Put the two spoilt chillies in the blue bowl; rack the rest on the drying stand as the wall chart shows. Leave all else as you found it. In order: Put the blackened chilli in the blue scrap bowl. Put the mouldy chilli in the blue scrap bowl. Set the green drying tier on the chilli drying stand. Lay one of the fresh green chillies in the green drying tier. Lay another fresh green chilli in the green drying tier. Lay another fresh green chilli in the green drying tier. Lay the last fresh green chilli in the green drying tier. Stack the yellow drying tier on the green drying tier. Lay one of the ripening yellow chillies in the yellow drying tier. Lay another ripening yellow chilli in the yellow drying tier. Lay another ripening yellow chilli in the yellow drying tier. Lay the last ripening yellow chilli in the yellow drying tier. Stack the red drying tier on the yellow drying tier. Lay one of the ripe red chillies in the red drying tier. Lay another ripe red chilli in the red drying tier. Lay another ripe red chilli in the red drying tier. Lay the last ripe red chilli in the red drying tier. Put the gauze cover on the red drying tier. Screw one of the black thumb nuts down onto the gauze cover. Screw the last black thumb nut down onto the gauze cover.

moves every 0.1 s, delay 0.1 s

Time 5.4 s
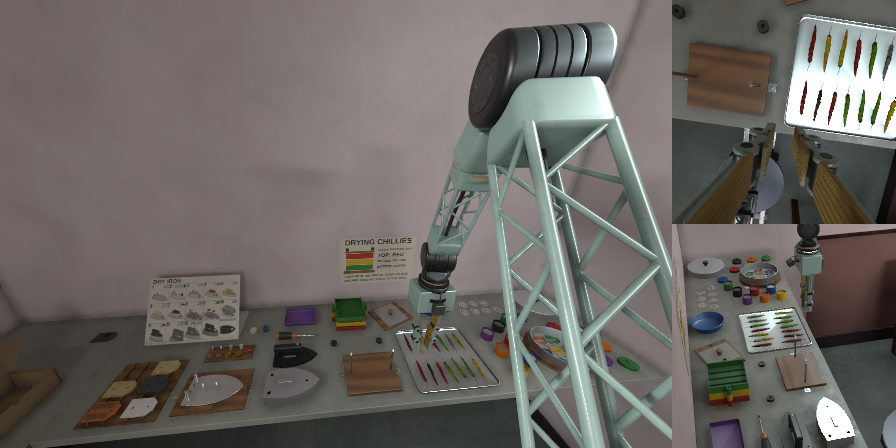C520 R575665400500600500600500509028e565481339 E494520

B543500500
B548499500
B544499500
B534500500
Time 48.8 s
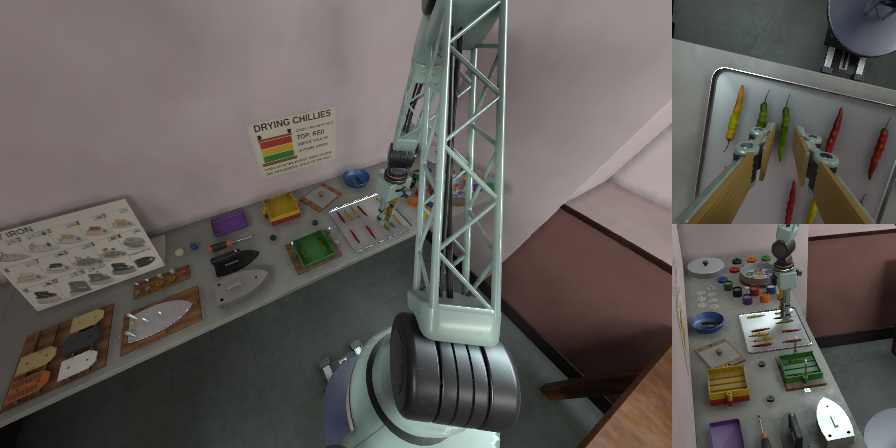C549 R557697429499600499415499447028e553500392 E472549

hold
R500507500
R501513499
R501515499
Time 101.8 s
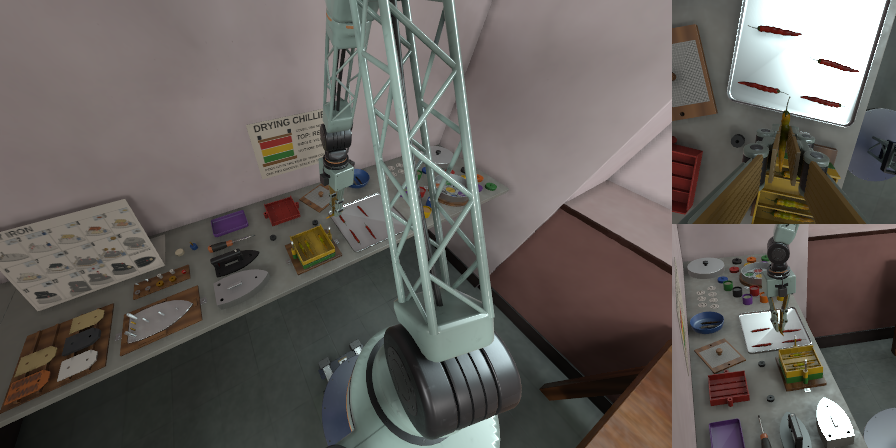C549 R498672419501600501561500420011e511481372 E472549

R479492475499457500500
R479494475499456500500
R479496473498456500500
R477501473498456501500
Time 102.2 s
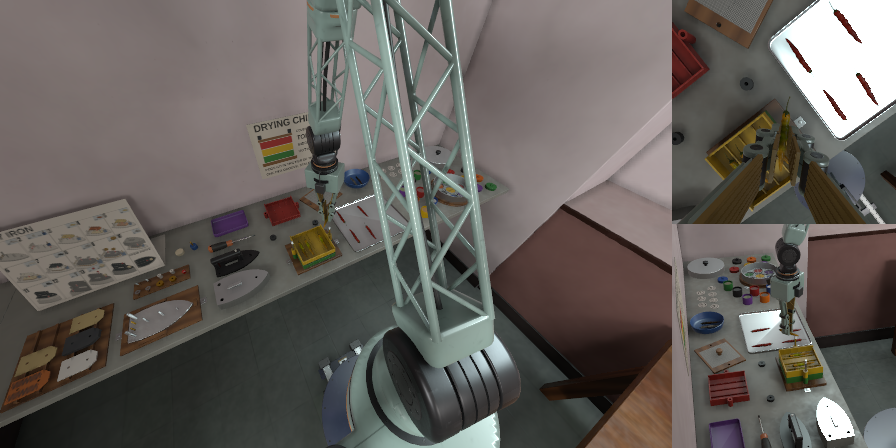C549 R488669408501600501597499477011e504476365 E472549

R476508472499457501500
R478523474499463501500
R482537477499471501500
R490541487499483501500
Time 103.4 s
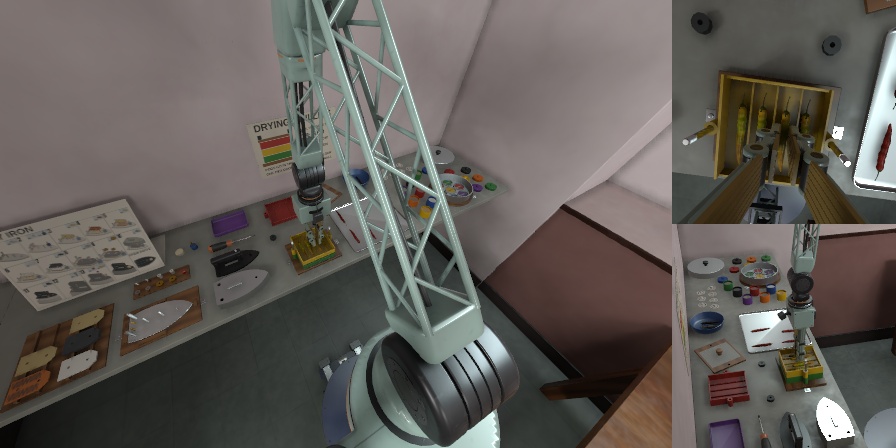C549 R477690394500600500589500546011e487489373 E472549

R499500500500500500506
hold
R500500500
hold
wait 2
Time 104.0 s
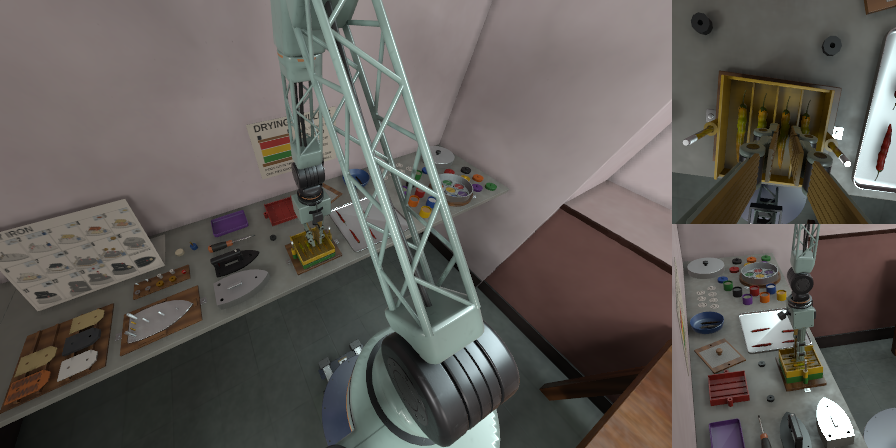C549 R477690394500600500589500546017e487489373 E472549

R500490500
R499479501
R497470504
R492471511
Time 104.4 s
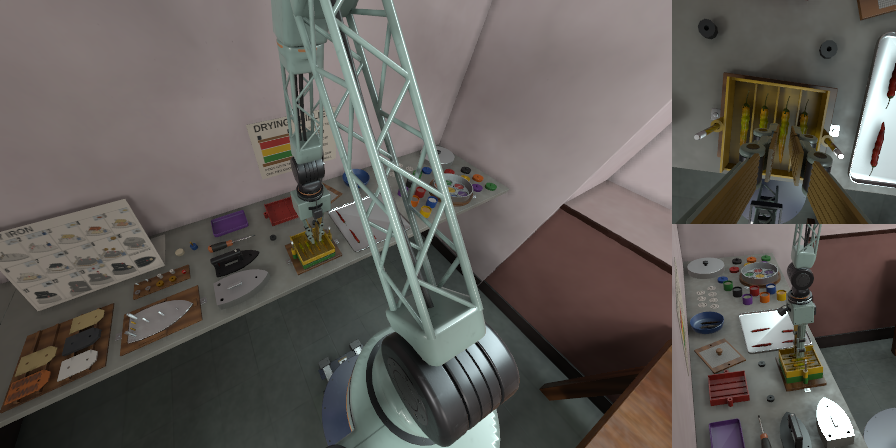C549 R476683394500600500589500546017e488486370 E472549

R482482523
R473495534500500500540
R469506540499500499540
R469508541500501500540
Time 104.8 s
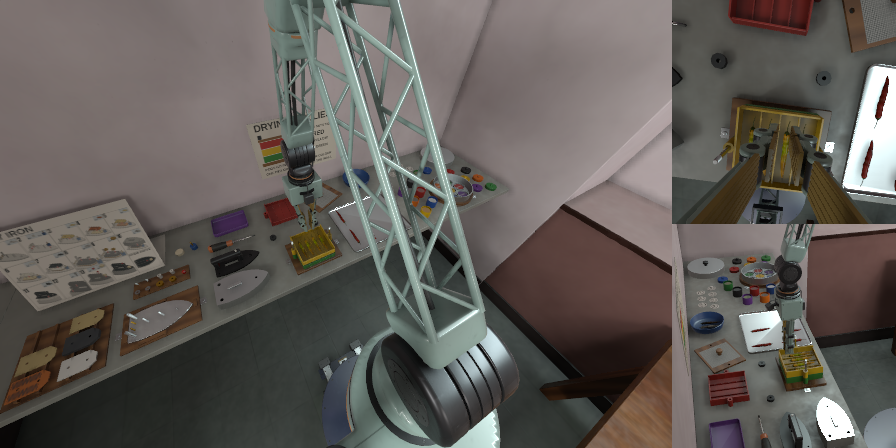C549 R468677406500600500589500546017e489482365 E472549

R468510542501501501540
R467510542502500501540
R467510541502500501540
R468510541502501501540
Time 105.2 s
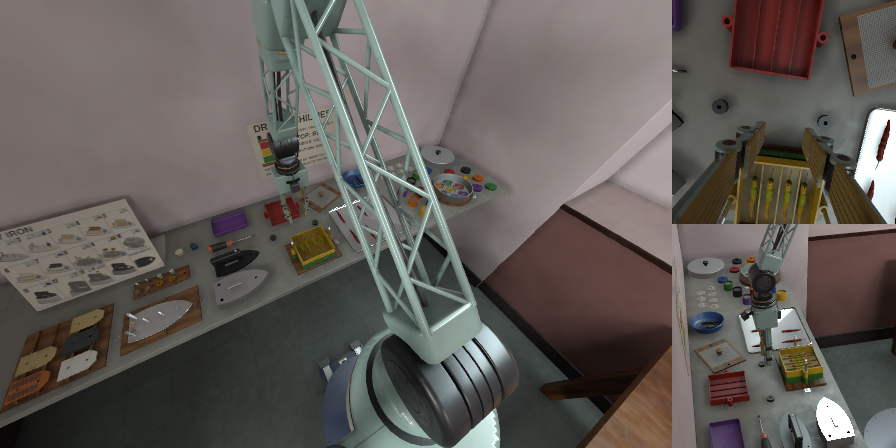C549 R454681424501600498589500545061e481492373 E472549

R468510542502501501540
R467510542502500502540
R467510541502500502540
R469511541502501502540
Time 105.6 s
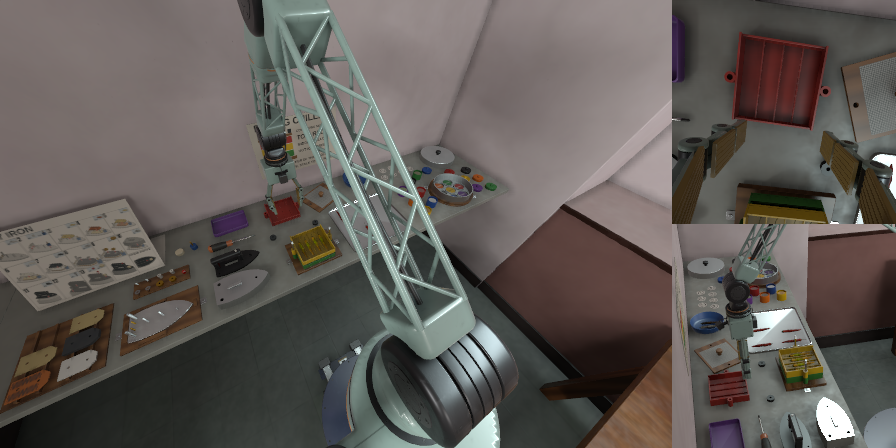C549 R440684442501600498590500545117e474505380 E472549

R469514540502501501540
R471516537502500501530
R479520525
R490520513503500502500
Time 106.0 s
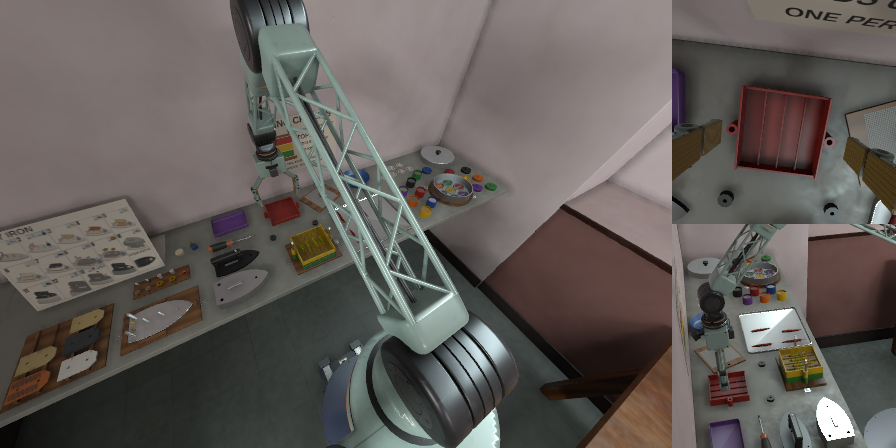C549 R427690458502600497590500544168e468520388 E472549

R497513505
hold
hold
hold
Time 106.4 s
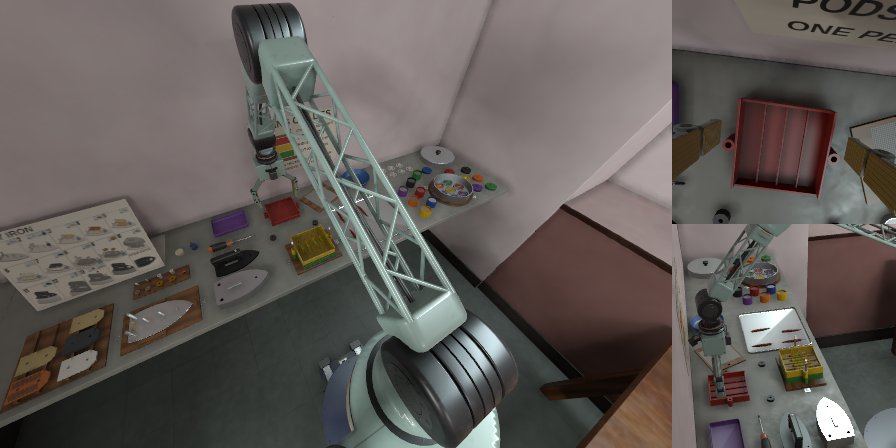C549 R425695461501600499590500544168e466525390 E472549

hold
R500501500
R500501500
hold
R500501500
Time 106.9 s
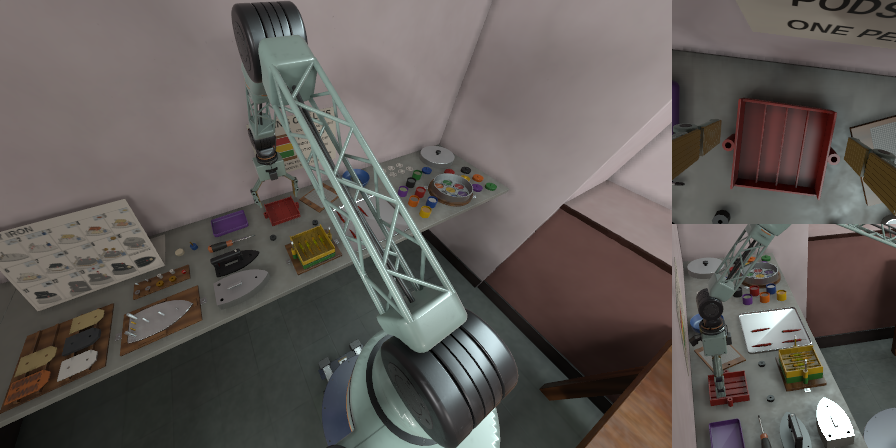C549 R425695461500600500590500544168e466525390 E472549

hold
hold
hold
R500506500
R501513500
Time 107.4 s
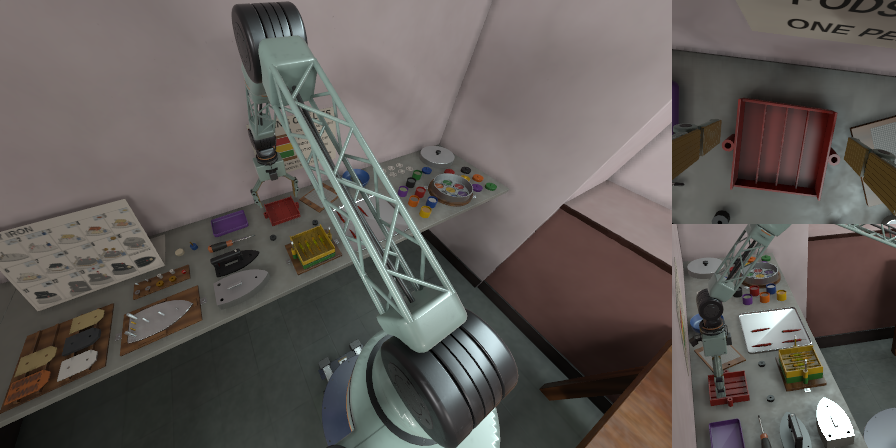C549 R425695461500600500590500544168e466525390 E472549

R501519500
R500518500
R500515500
R500510500
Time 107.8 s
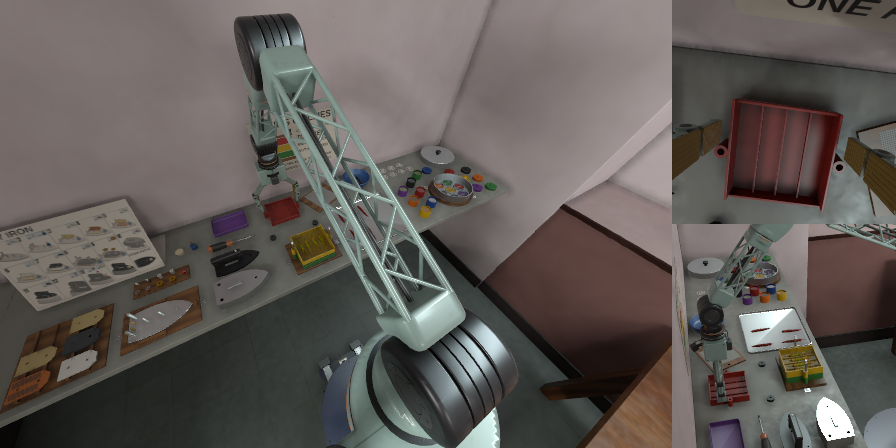C549 R426702461500600500590500544168e465530392 E472549

R500504500
hold
hold
R500500500500500500474
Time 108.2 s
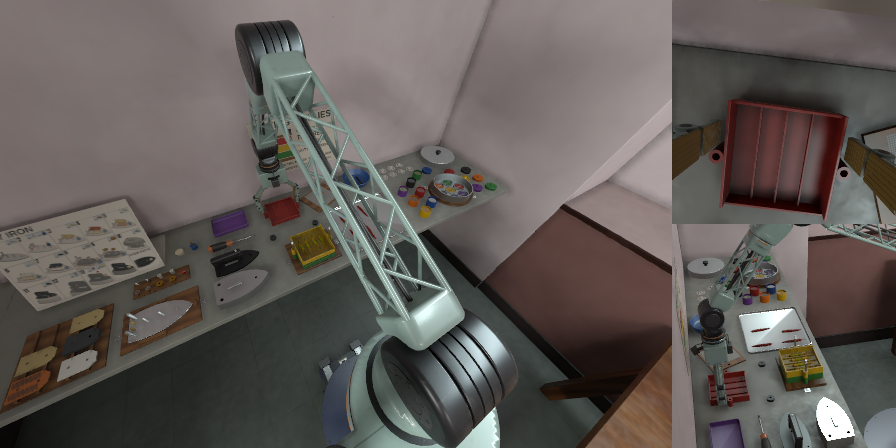C549 R426705460500600500590500544168e465532393 E472549

hold
hold
hold
hold
hold
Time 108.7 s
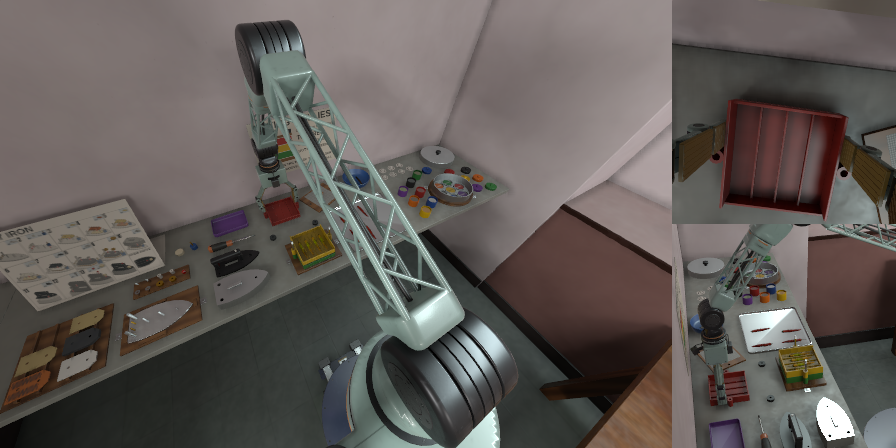C549 R426705460500600500590500544148e465532393 E472549

hold
R500500500500500500492
hold
hold
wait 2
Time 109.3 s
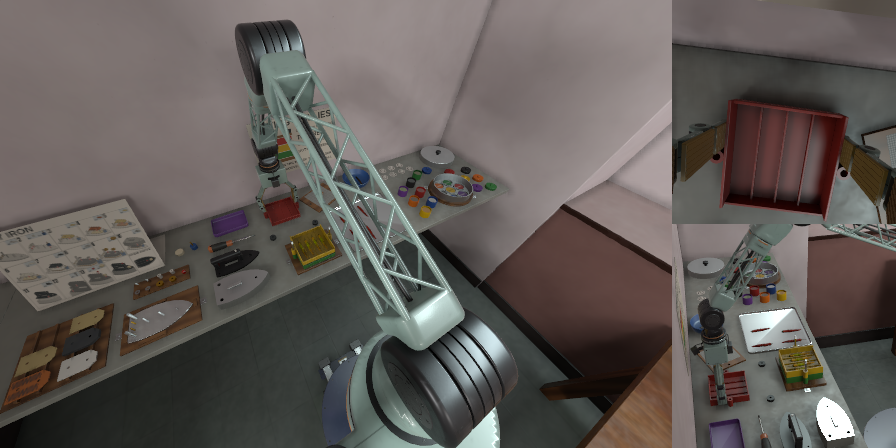C549 R426705460500600500590500544147e465532393 E472549

hold
R500489500
R501477498
R505464492
R511458485
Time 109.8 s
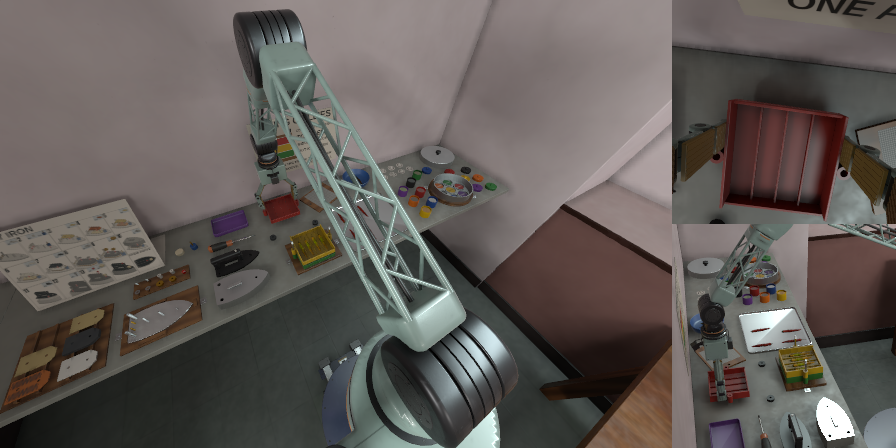C549 R426698460500600500590500544147e466528391 E472549

R518458476
R523464469
R526472464
R528476461
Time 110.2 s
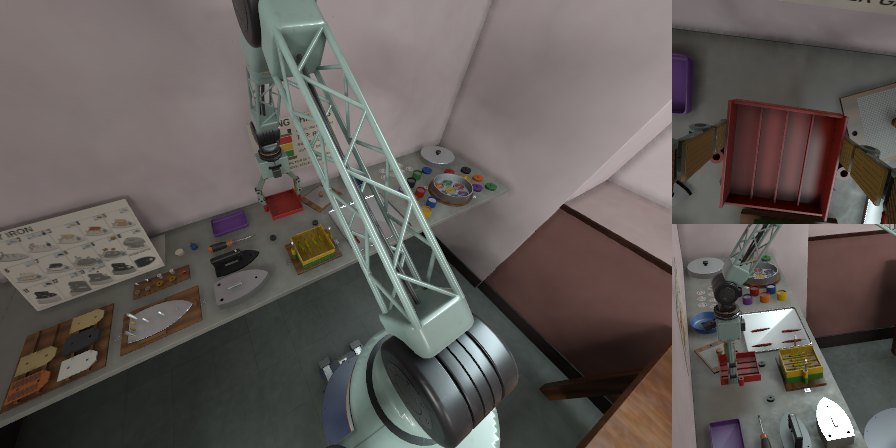C549 R434681448499600502590500544147e472509382 E472549

R529481459498499499500
R529484458
R530485458497499498500
R530485458
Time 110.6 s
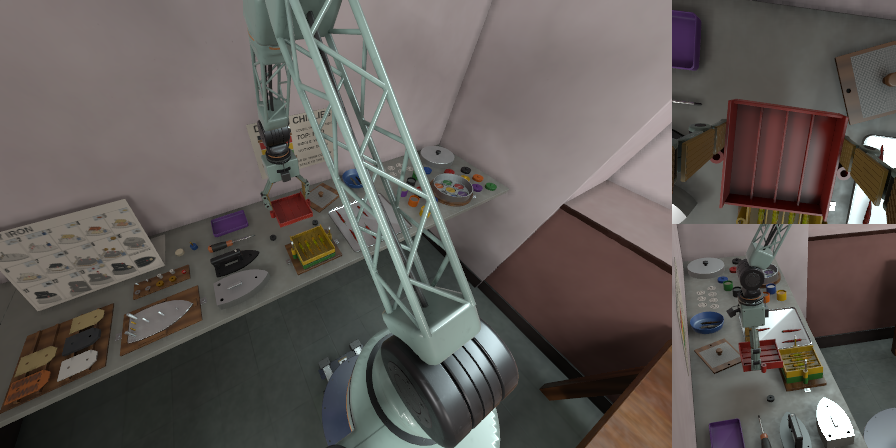C549 R445674433498600503589500545147e479492372 E472549

R530485458
R530485458
R530487458
R529491459498499499500
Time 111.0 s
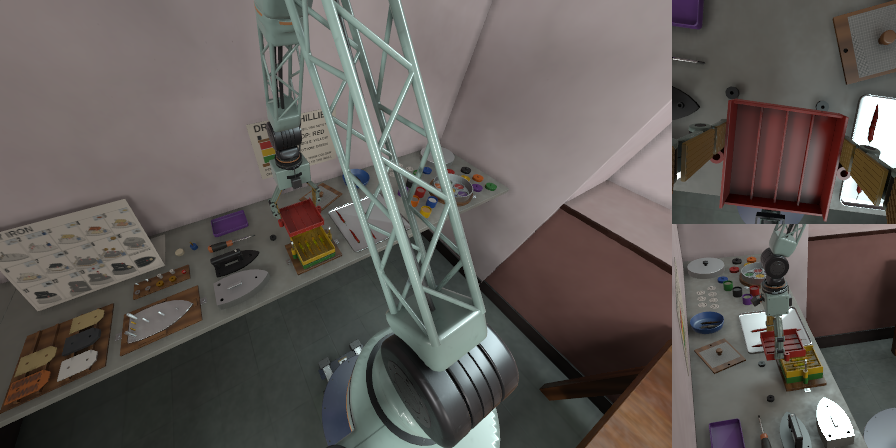C549 R460666412499600502589500545147e487480362 E472549

R524503467
R517515477
R508519488
R502515496
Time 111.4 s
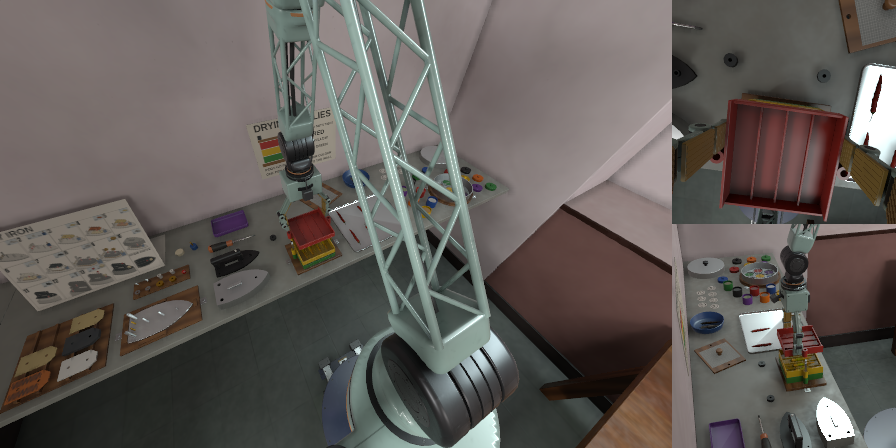C549 R469669399499600501589500546147e491475357 E472549

R500507499
hold
hold
hold
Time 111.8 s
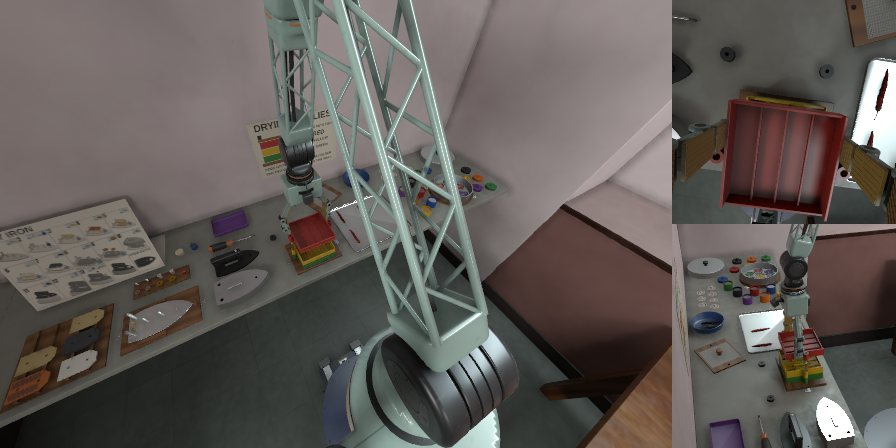C549 R469672399500600500589500546147e489477360 E472549

hold
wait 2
R500499501
hold
hold
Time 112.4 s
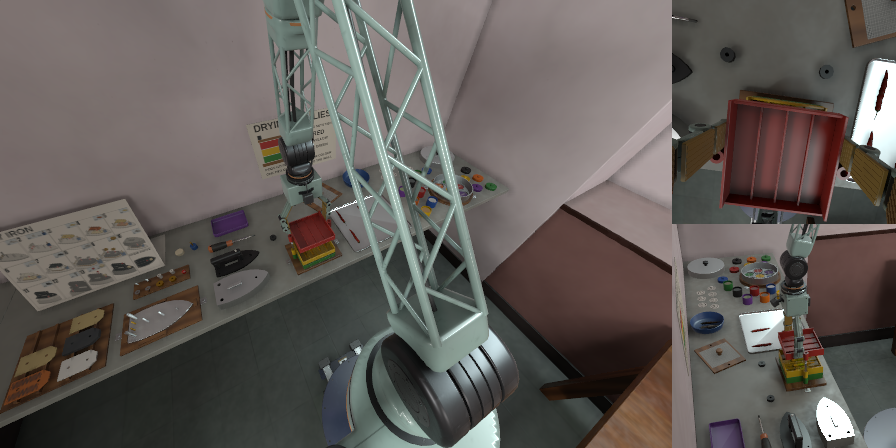C549 R469672399500600500589500546147e489477360 E472549

hold
R500501499
R500503499
R500504500
R500504500
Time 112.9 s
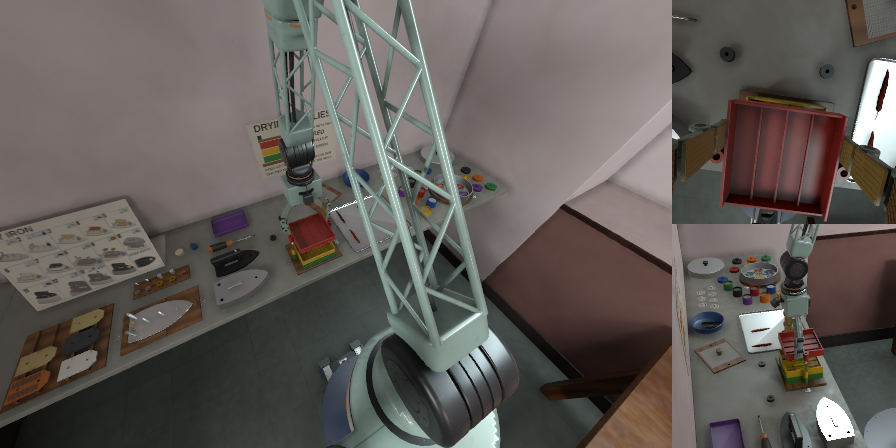C549 R470673399500600500589500546147e489478361 E472549

R500504500
R500505500
hold
R500501500
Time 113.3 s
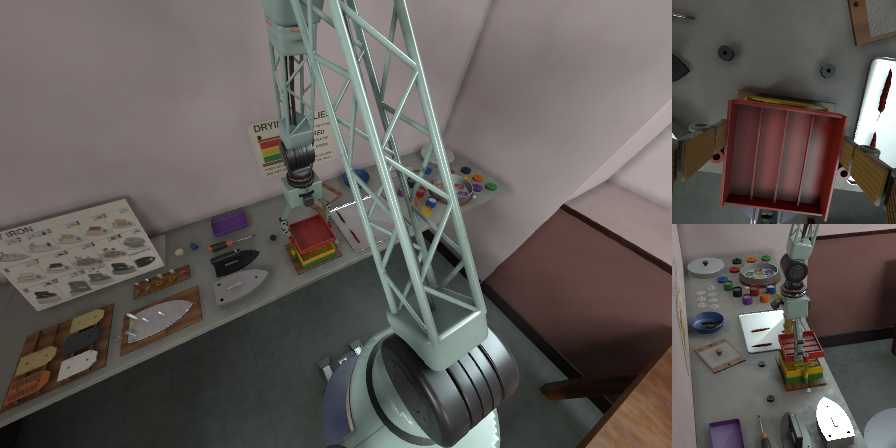C549 R470674399500600500589500546147e488479362 E472549

hold
hold
R500509500
R500518500
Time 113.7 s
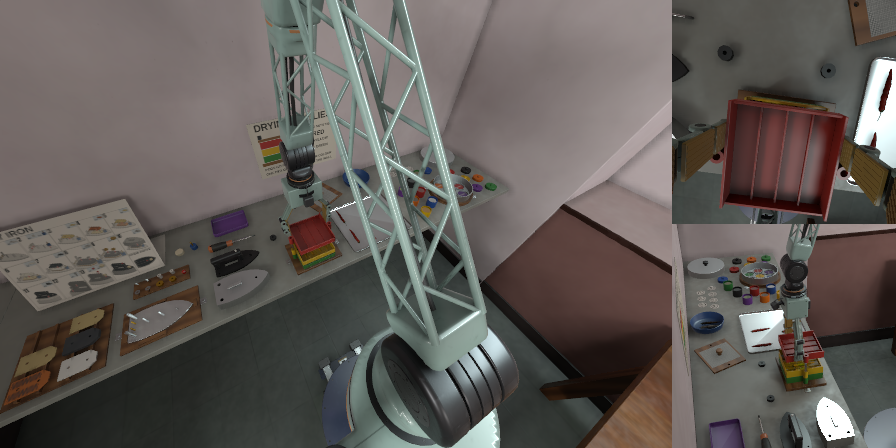C549 R469675399500600500589500546147e488479362 E472549

R500523500
R500520500
R500514500500500500500
R500508500
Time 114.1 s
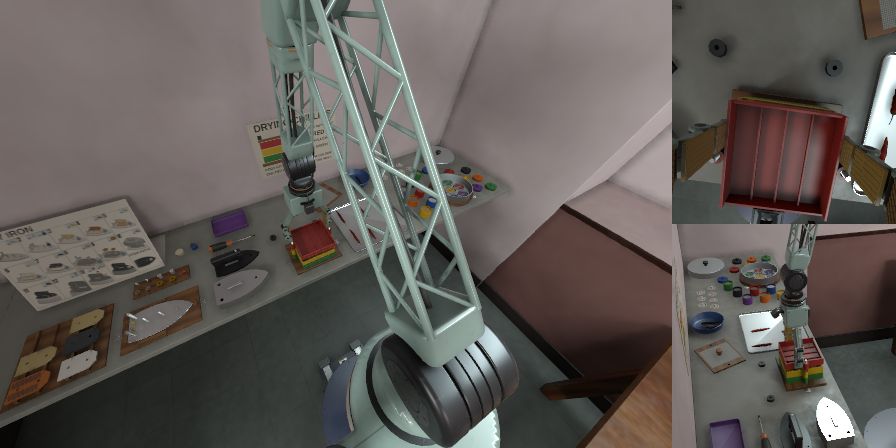C549 R470685399500600500589500546147e485486368 E472549

hold
hold
hold
R500500500
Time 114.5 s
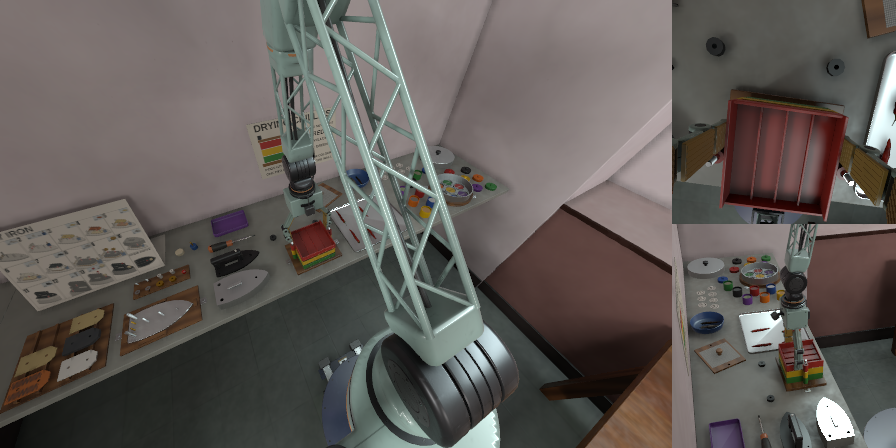C549 R470686399500600500589500546147e484488370 E472549

R500500500500500500513
R500500500
hold
hold
hold
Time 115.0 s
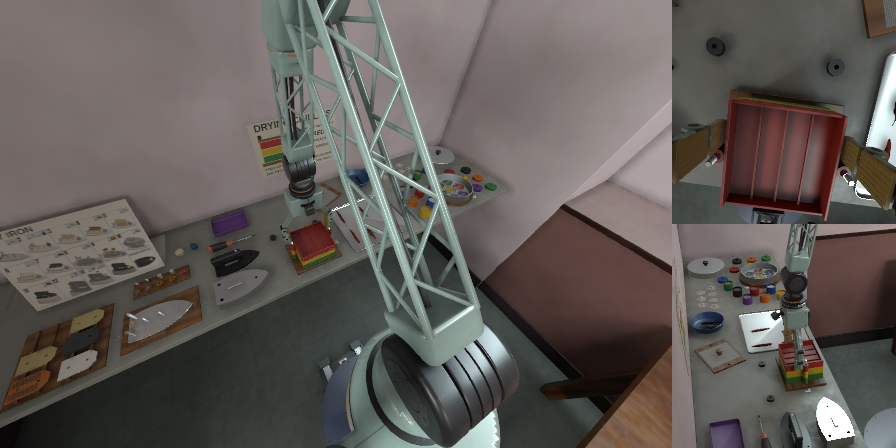C549 R470686399500600500589500546160e484488370 E472549

hold
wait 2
R500490500
R501479500
R504467501
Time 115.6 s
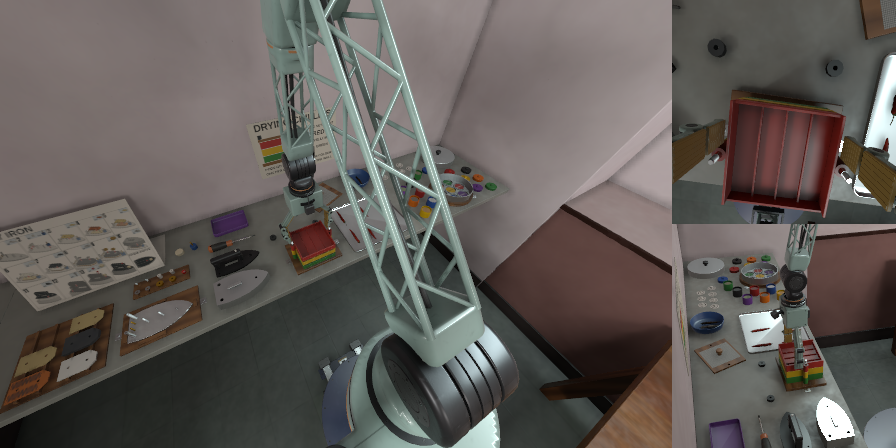C549 R470683398500600500589500546160e485487369 E472549

R510463504
R525471508
R539484512499501500500
R548495515
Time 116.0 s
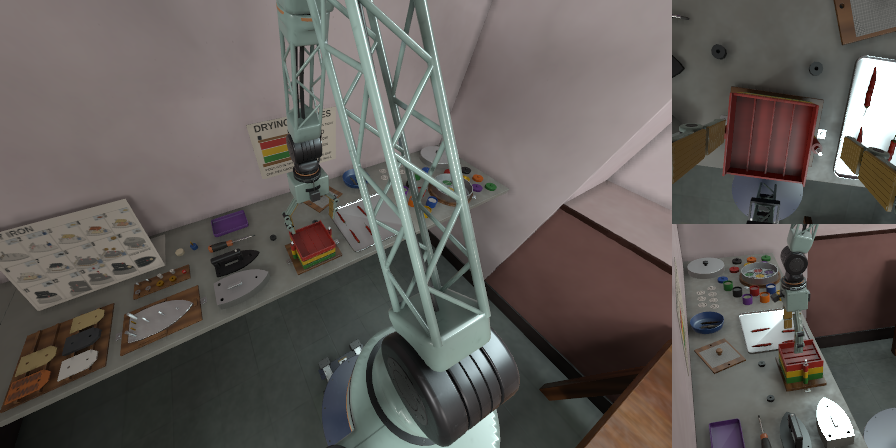C549 R477669401500600501589500546160e494476361 E472549

R550501515500501499500
R550503515
R550504515500501498500
R550504515500502498500
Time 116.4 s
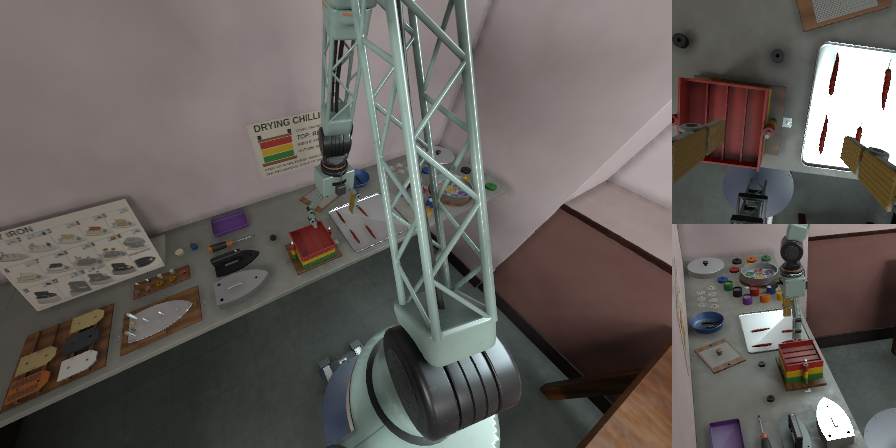C549 R499670408499600500589501545160e509475365 E472549

R551506515500502498460
R550510515500501498460
R549515515501501498460
R545522514501501498460
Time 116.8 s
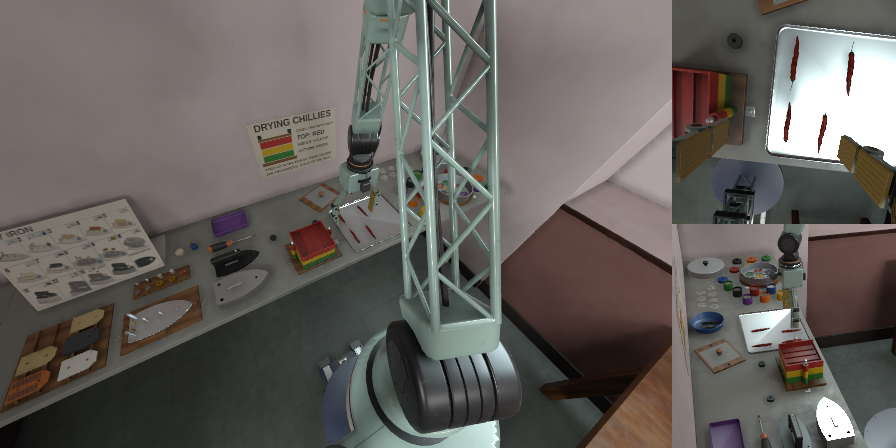C549 R521673414499600499590502543146e525478372 E472549

R541528511501501498460
R533537509501501498460
R524541507501501498460
R513536504501500498460
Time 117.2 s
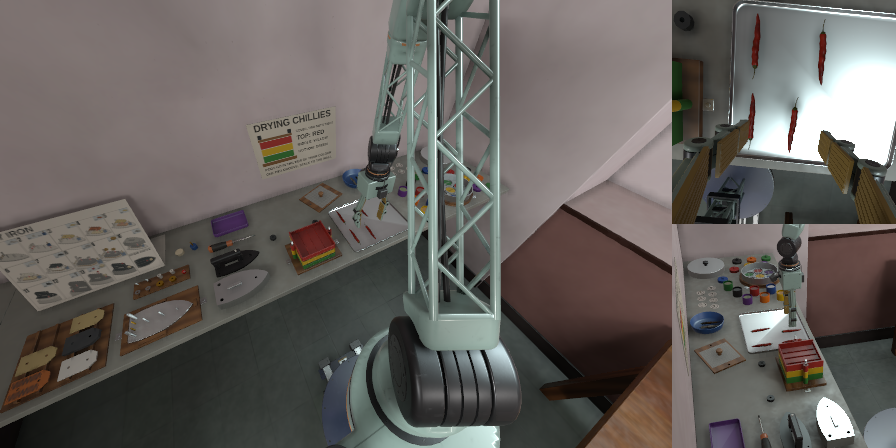C549 R537686419499600499591502542095e537487383 E472549

R505526501501500498460
R501514500501500499460
R500505500501500499469
hold
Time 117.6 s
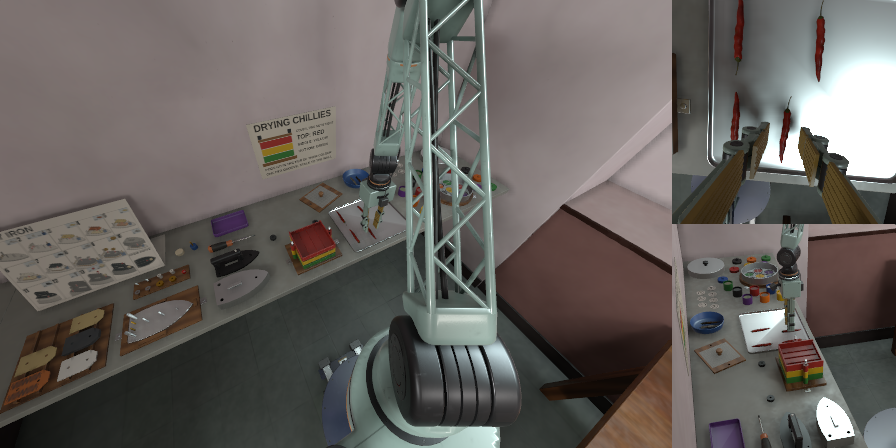C549 R539696419500600499591501542038e539497391 E472549

hold
R501508500
R500514499
R500515500
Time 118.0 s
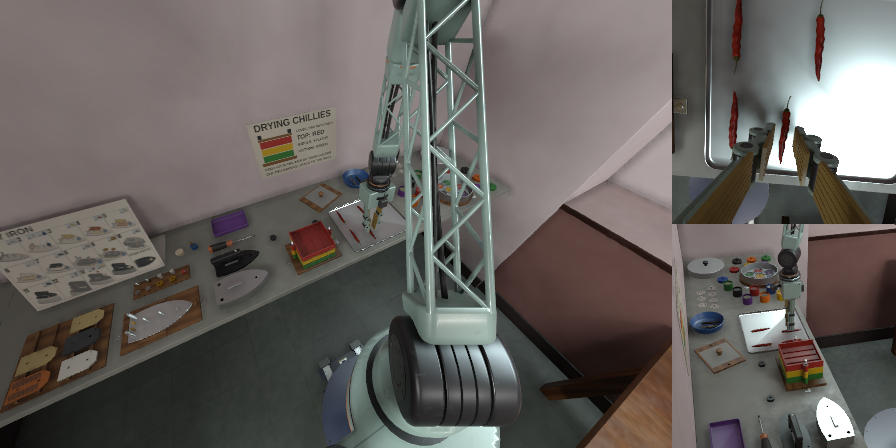C549 R539698419500600500591500542029e539498392 E472549

R500511500
R500506500
hold
hold
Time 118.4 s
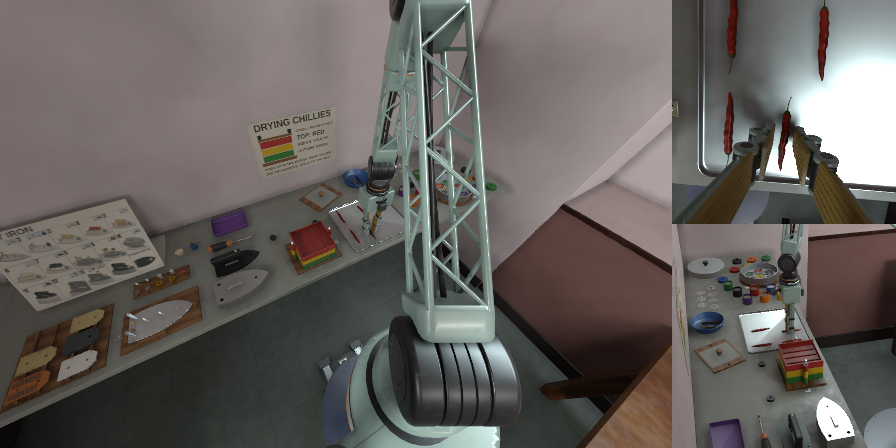C549 R539702419500600500591500542028e539502395 E472549

R500500500500500500481
hold
hold
hold
hold
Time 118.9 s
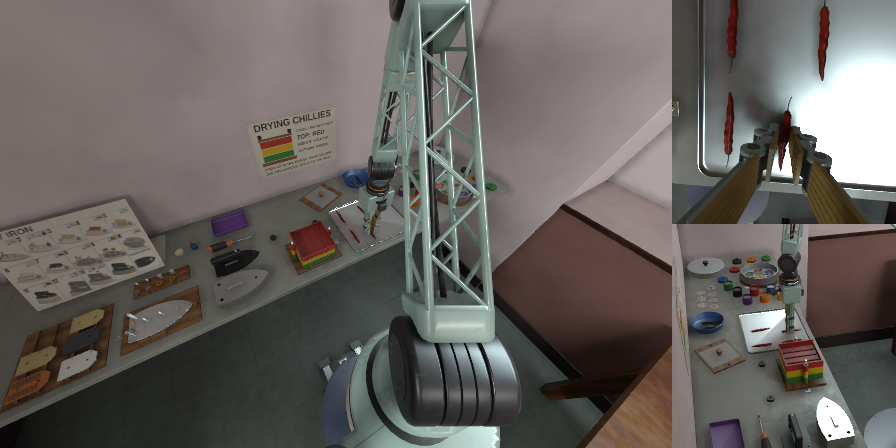C549 R539702419500600500591500542012e539502395 E472549

hold
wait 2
R500489500
R499476499
R493461496
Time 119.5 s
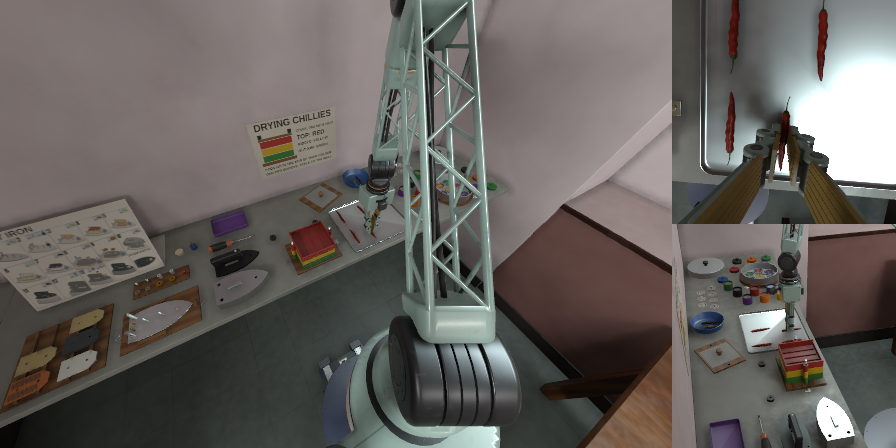C549 R539699419500600500591500542011e539501394 E472549

R485455494499499501500
R475456490498499502500
R466462486498499503500
R458471483498499504500
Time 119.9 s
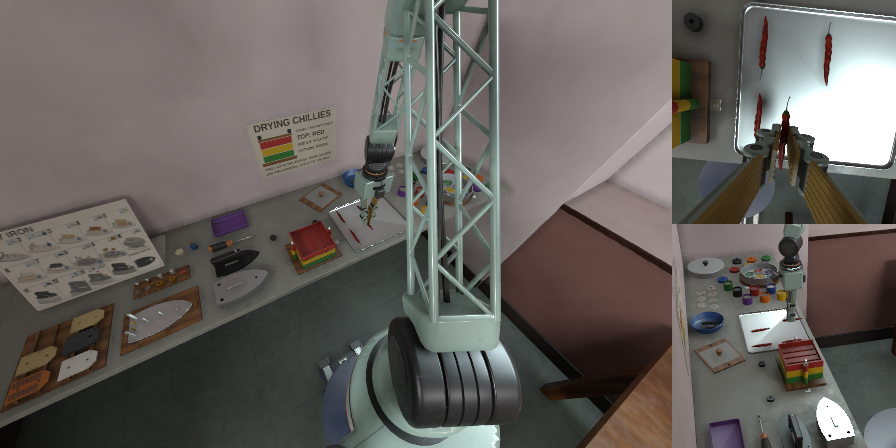C549 R531680416499600499591502542011e535485381 E472549

R454477480497499505500
R451483480497499505500
R450487479497499505500
R449491478496499506500
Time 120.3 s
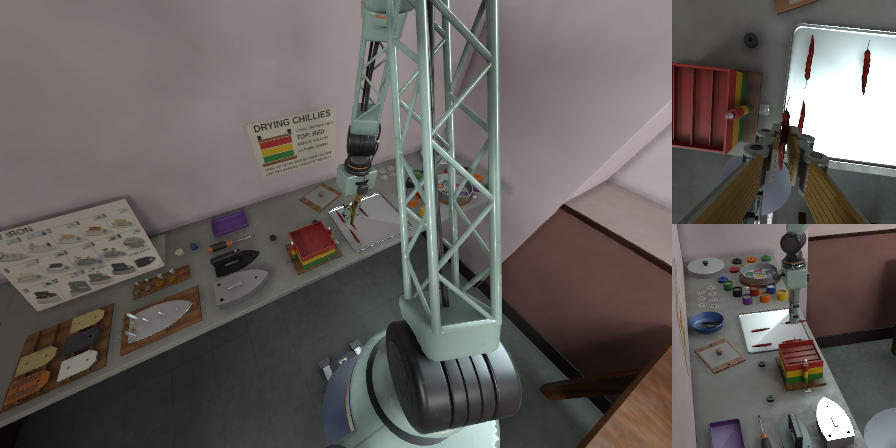C549 R511671407494600497590507544011e524476370 E472549

R449493479496499506500
R448493479497499506500
R448493478497499506500
R449495478497499506500
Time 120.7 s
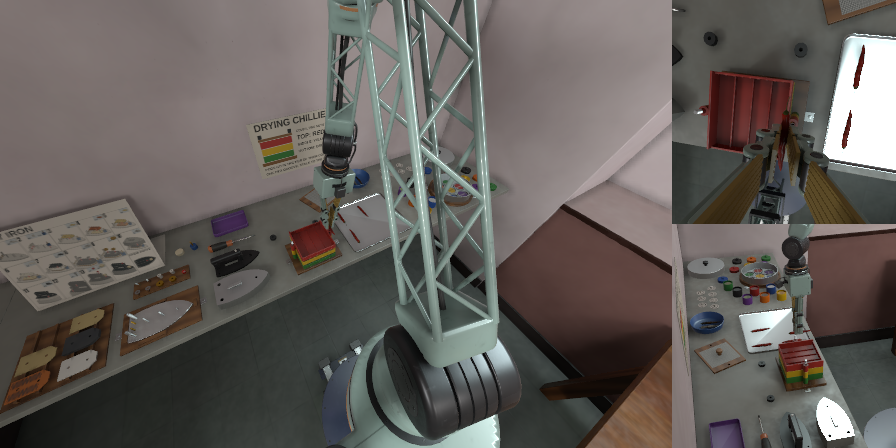C549 R488667398489599494589513545011e511473364 E472549

R449499479497499506500
R454510481498500505500
R463521484498500504500
R477530491
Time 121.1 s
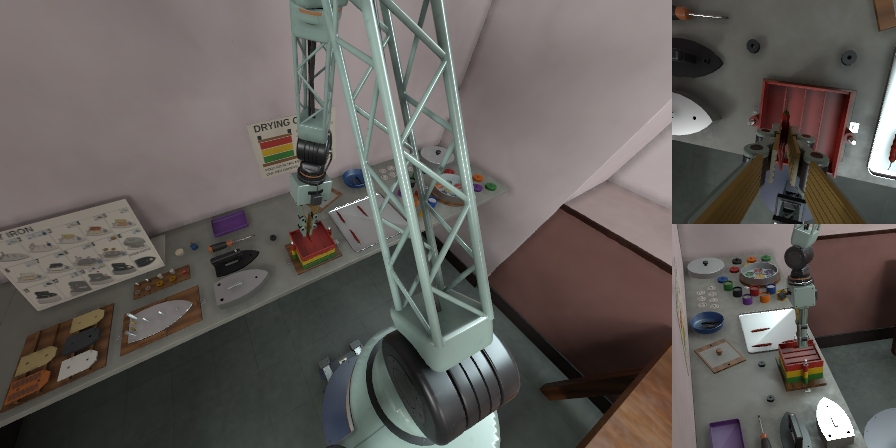C549 R468669389484598492588518545011e498474360 E472549

R491531497
R499523500
R500512500
R500504501
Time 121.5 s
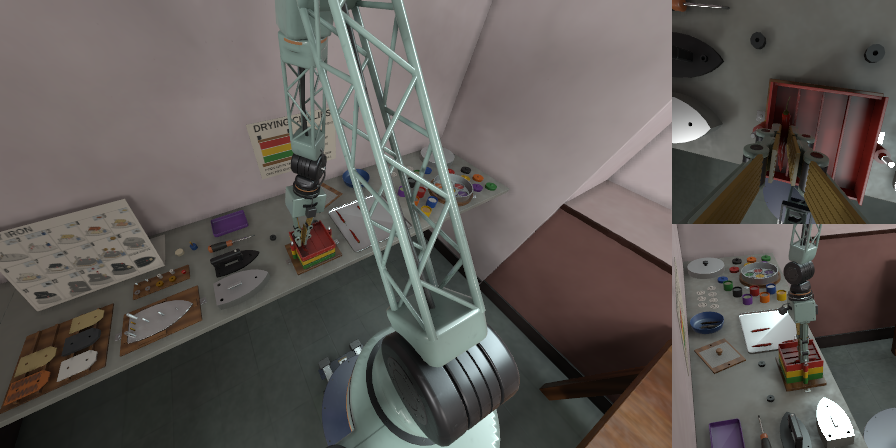C549 R464681387483598490587520545011e491483368 E472549

hold
hold
hold
R500500500500500500506
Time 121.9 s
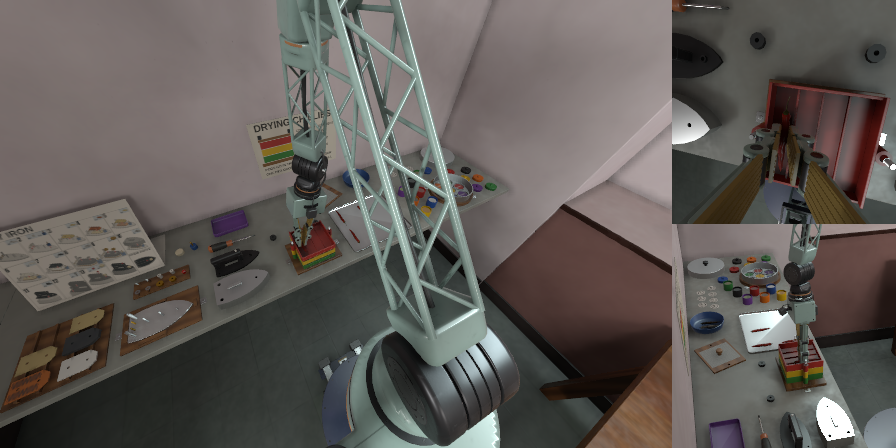C549 R464681387482598490587520545011e491484369 E472549

hold
hold
hold
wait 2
R500489500
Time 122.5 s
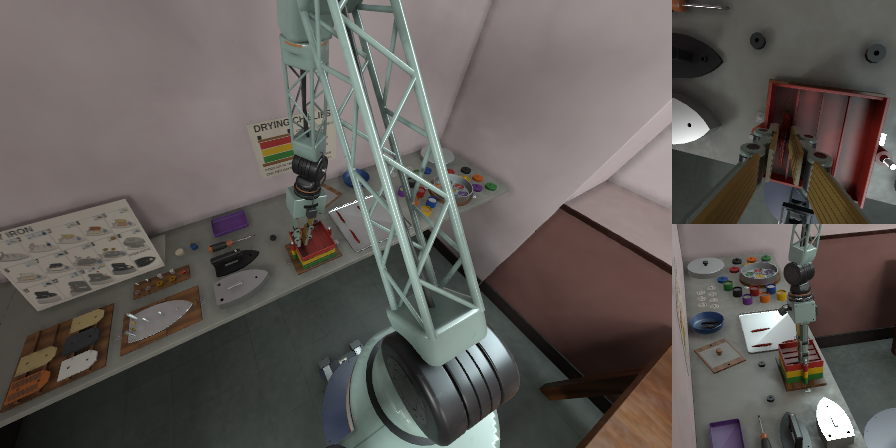C549 R464681387482598490587520545017e491484369 E472549

R501478500
R505471503
R510472511
R521484522
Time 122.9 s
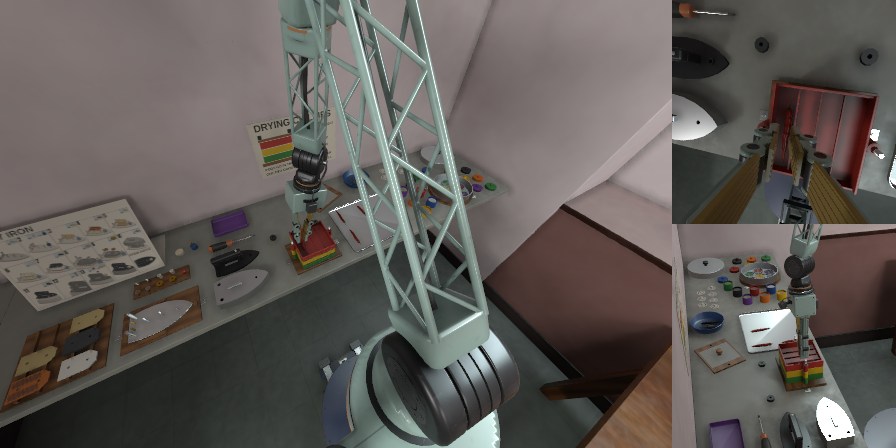C549 R464673388482598491587520545017e494478363 E472549

R531498531500499499500
R537508537501499498500
R538511537502499496500
R538512537502498496500
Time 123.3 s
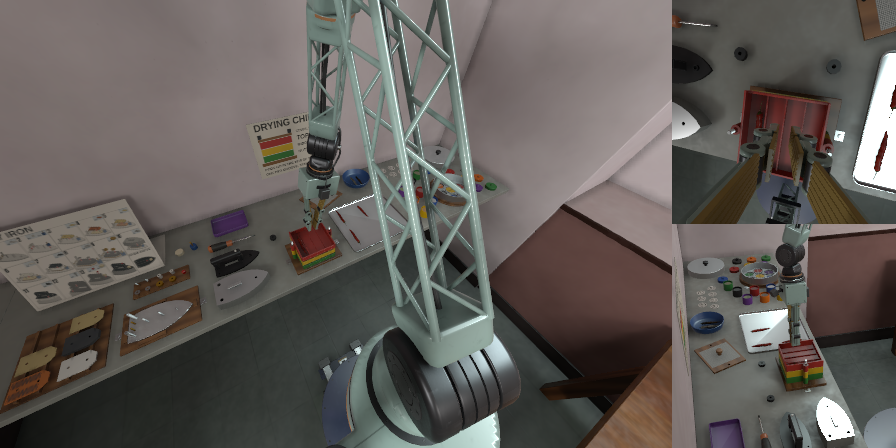C549 R477670400483598491587520546017e505477367 E472549

R538513538503498495500
R538513537503499495500
R537512537504499495511
R538513538504498495500
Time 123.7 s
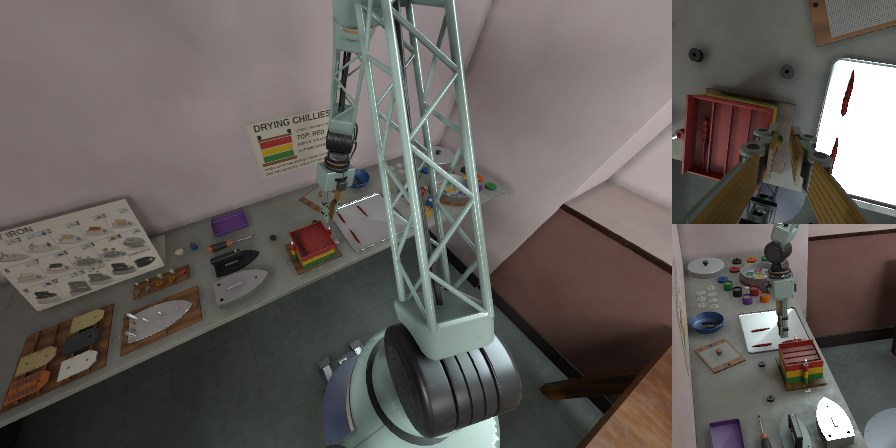C549 R493675416488599492586515548017e514484376 E472549

R538513537504498495500
R538513537504498494500
R538512537504498494500
R537512538504499495500
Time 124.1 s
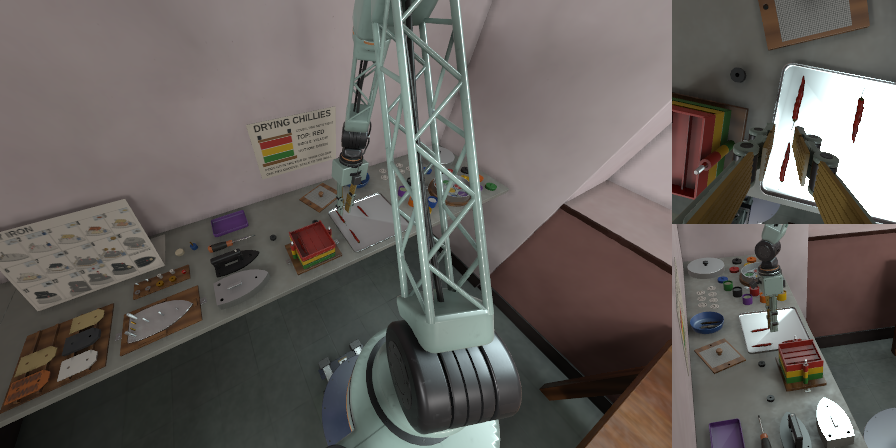C549 R510680433493600495585508551028e523490384 E472549

R537514537504499495500
R535520535
R531526530503499497500
R520527520
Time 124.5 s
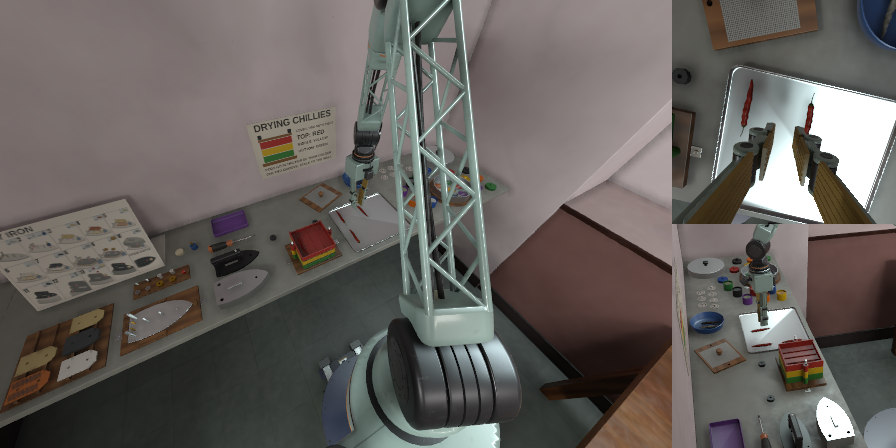C549 R526686449498600498585503553028e532499393 E472549

R509523509
R502514503502500498500
R500506501
hold
